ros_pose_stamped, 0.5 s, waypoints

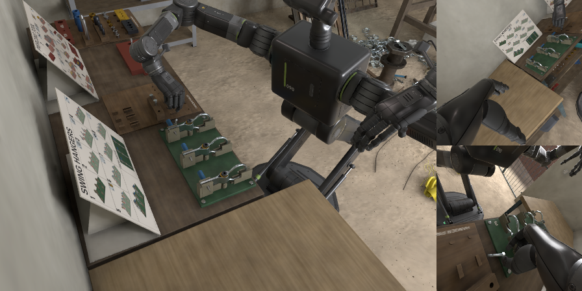R 454 -276 69, 9 3 -100, -34 94 0, 5, tips 15 32 124, 16 61 125, 7 43 75, -10 40 66, -22 39 60. L 326 366 312, 0 0 -100, -87 49 0, 96, tips 15 12 123, 21 -106 124, 4 -106 125, -13 -107 122, -28 -104 102. Base. Camera 999 546 861, -48 -52 -71, -75 67 2
right_pose: {position: {x: 0.4535, y: -0.2756, z: 0.0686}, orientation: {x: -0.170, y: 0.984, z: 0.007, w: 0.048}}
right_gripper: {position: 0.0052}
right_thumb: {thumb_x: 0.0154, thumb_y: 0.0321, thumb_z: 0.1243}
right_index: {index_x: 0.0157, index_y: 0.0614, index_z: 0.1252}
right_middle: {middle_x: 0.0065, middle_y: 0.0433, middle_z: 0.0746}
right_ring: {ring_x: -0.0098, ring_y: 0.0404, ring_z: 0.0663}
right_little: {little_x: -0.0216, little_y: 0.0389, little_z: 0.0600}
left_pose: {position: {x: 0.3260, y: 0.3655, z: 0.3119}, orientation: {x: 0.505, y: -0.863, z: -0.001, w: 0.001}}
left_gripper: {position: 0.0960}
left_thumb: {thumb_x: 0.0151, thumb_y: 0.0120, thumb_z: 0.1231}
left_index: {index_x: 0.0211, index_y: -0.1057, index_z: 0.1242}
left_middle: {middle_x: 0.0040, middle_y: -0.1062, middle_z: 0.1253}
left_ring: {ring_x: -0.0125, ring_y: -0.1069, ring_z: 0.1215}
left_little: {little_x: -0.0281, little_y: -0.1044, little_z: 0.1022}
base: {forward: 0.0000, left: 0.0000, turn_left: 0.000}

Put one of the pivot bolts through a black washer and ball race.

right_pose: {position: {x: 0.4501, y: -0.2748, z: 0.0502}, orientation: {x: -0.456, y: 0.890, z: 0.001, w: 0.002}}
right_gripper: {position: 0.0054}
right_thumb: {thumb_x: 0.0153, thumb_y: 0.0322, thumb_z: 0.1243}
right_index: {index_x: 0.0156, index_y: 0.0619, index_z: 0.1253}
right_middle: {middle_x: 0.0065, middle_y: 0.0432, middle_z: 0.0748}
right_ring: {ring_x: -0.0098, ring_y: 0.0407, ring_z: 0.0662}
right_little: {little_x: -0.0213, little_y: 0.0390, little_z: 0.0603}
left_pose: {position: {x: 0.3263, y: 0.3659, z: 0.3115}, orientation: {x: 0.505, y: -0.863, z: -0.001, w: 0.001}}
